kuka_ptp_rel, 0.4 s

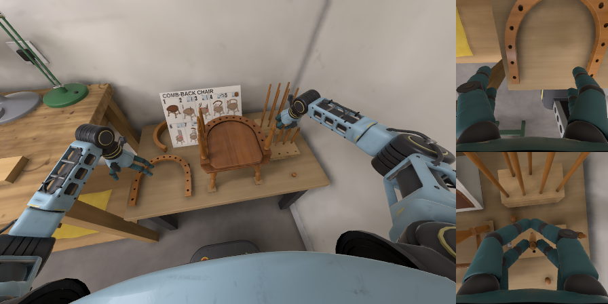R joints 62 50 -72 73 62 -59 119, 635 -356 183, 43 -3 -90, -7 -100 0, 0, tips 19 -8 131, 19 4 131, -19 14 131, -19 -12 131. L joints 25 44 -23 94 49 -101 110, 474 333 160, 0 0 -100, 0 -100 0, 112, tips 19 66 131, 19 -66 131, -19 -66 131, -19 66 131. Torso joints 628. Base. Head -8 54. Camera 126 -10 718, 58 -8 -81, -14 -99 0

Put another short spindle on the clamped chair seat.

R: PTP_REL {A1 5.41, A2 3.68, A3 3.24, A4 9.26, A5 1.74, A6 -10.35, A7 2.23}
